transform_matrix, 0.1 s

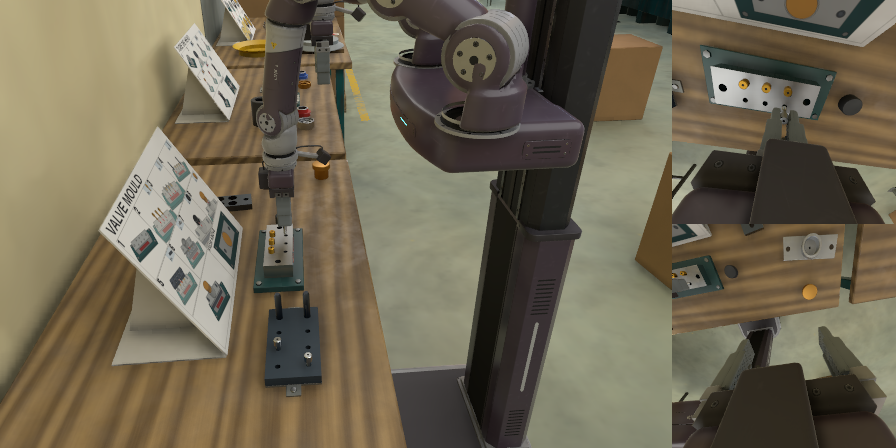R 276 -309 317, 0 0 -100, 0 -100 0, 94. L 378 -27 87, 0 0 -100, -2 -100 0, 12. Base. Camera 337 967 658, -6 -86 -51, -100 8 -2
right matrix: 1.000 0.000 -0.002 0.276 0.000 -1.000 0.002 -0.309 -0.002 -0.002 -1.000 0.317; gripper: 0.094
left matrix: 1.000 -0.017 0.002 0.378 -0.017 -1.000 0.000 -0.027 0.002 0.000 -1.000 0.087; gripper: 0.012
base: 0.000 0.000 0.000

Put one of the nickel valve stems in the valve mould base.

right matrix: 1.000 0.000 -0.002 0.276 0.000 -1.000 0.000 -0.308 -0.002 0.000 -1.000 0.317
left matrix: 1.000 -0.017 0.002 0.377 -0.017 -1.000 -0.001 -0.027 0.002 0.001 -1.000 0.085; gripper: 0.000
